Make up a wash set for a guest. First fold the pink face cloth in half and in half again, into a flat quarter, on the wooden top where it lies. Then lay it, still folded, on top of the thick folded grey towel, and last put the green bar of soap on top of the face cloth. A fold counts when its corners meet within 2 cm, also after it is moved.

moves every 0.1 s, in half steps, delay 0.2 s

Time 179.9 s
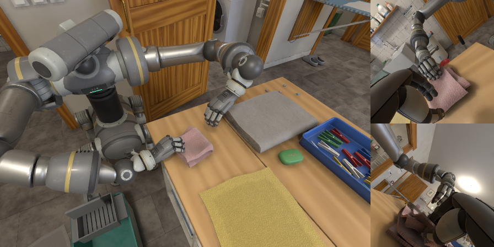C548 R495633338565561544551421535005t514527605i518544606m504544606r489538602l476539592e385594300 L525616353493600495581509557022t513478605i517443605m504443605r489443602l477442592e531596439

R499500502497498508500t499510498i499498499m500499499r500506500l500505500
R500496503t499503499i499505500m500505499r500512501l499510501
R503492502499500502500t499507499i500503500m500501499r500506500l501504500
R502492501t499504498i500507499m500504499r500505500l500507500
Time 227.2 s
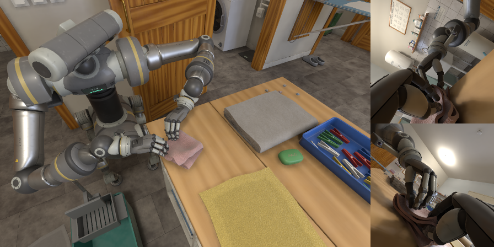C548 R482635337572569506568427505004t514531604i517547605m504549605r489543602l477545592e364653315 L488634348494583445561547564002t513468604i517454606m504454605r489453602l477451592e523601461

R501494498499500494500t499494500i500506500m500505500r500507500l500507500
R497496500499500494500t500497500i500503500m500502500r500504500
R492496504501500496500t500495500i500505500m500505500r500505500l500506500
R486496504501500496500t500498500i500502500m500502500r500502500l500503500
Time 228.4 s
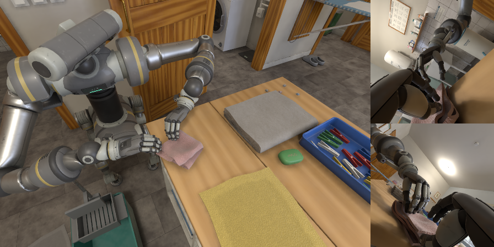C548 R474632334575564515563423513032t512517604i518562605m503562605r489562602l477564592e352639306 L488634348494584446561546564001t513468604i517454606m504454605r489453602l477451592e523601461

R505496468500490500500 L500498500509498495500
R515498461500488500500e538340474 L500500500511498496500
R526496457500486500500e557364489 L500500497511498496500
R531496463499482502500e565406498 L500500497512496494500
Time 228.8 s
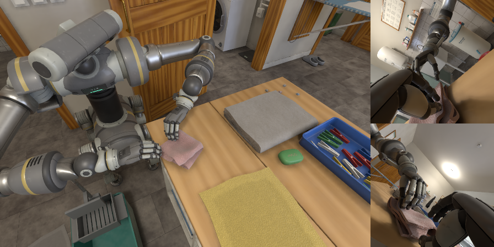C548 R475631326574564522561423518033t512516604i518562605m503563605r489563602l477565592e355605296 L488634348498588452563538568001t513467604i517454606m504454605r489453602l477451592e525601458

R537498466499478502500 L500500497515496494500
R548498469500474500500 L500500497517498495500
R547494479500470500500 L501498498515498497500
R535496494499472502500
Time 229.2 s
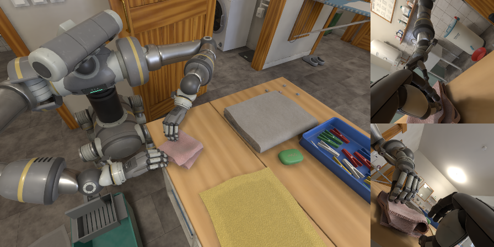C548 R482631318570564533558423527033t512516604i518562605m503563605r489563602l477565592e372588297 L488634347502592462562529573001t513467604i517454606m504454605r489453602l477451592e526600453

R520498500499480502500
R509498502
hold
hold
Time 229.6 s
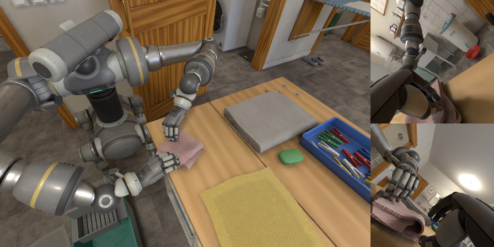C548 R489630317562565544553424538033t512516604i518562605m503563605r489563602l477565592e383585300 L488634347503594467562524575001t513467604i517454606m504454605r489453602l477451592e527600452

R510500510501498498500 L500502500
R520500523 L500504500
R526502528501498498500 L500506500
R523502526
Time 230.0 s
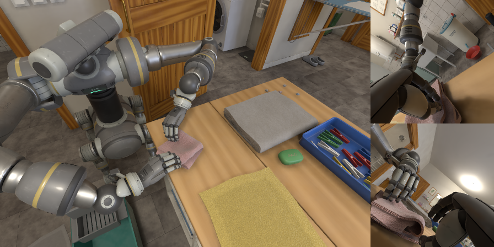C548 R490630319562564545552423538033t512516604i518562605m503563605r489563602l477565592e385586300 L488634347503594466562524575001t513467604i517454606m504454605r489453602l477451592e527600452

R514500514 Lt500501500
R505500507
hold
hold
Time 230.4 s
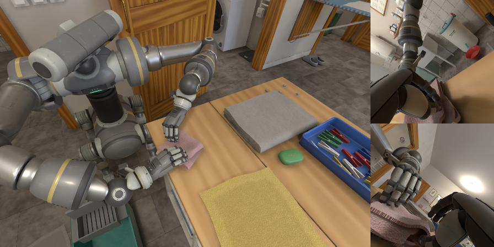C548 R494630323562564546551423538033t512516604i518562605m503563605r489563602l477565592e387587301 L488635347503594466562524575001t513467604i517454606m504454605r489453602l477451592e527600452

R511500506498500503500
R520498513498500506500
R523498516498498506500
R520498513498496503500 Lt500501501
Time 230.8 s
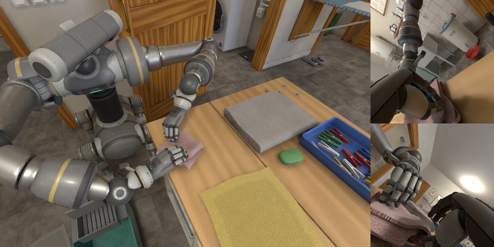C548 R496630324561565545552424539033t512516604i518562605m503563605r489563602l477565592e390586302 L488635347503594466562524575002t513468604i517454606m504454605r489453602l477451592e527600452

R521496506499490502500
R518494499500484500500
R518494496500480500500 Lt500501500
R518494496500478500500
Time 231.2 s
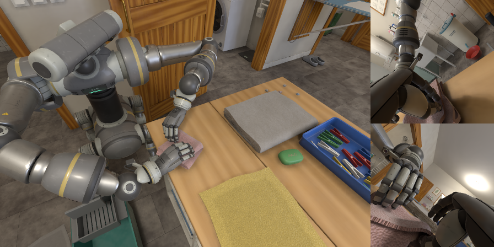C548 R500629327557567548552426542033t512516604i518562605m503563605r489563602l477565592e396586305 L488635347503594466562524575002t513468605i517454606m504454605r489453602l477451592e527600452

R520494498498480499500
R517498498500482500500
R508500499
R503500500500496500500
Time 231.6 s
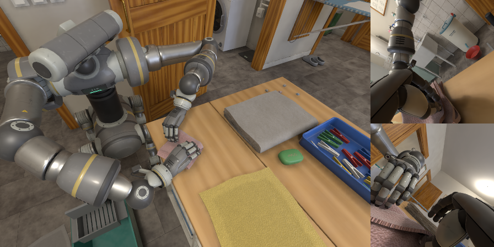C548 R504628326549567556544426550034t512516604i518562605m503563605r489563602l477565592e406589310 L488635347503594466562524575002t513468605i517454606m504454605r489453602l477451592e527600452

hold
hold
R500506500500502500500t500501500m500499500r500498500
R499508502t500504500i500496500m500495500r500495500l500497500e494510495
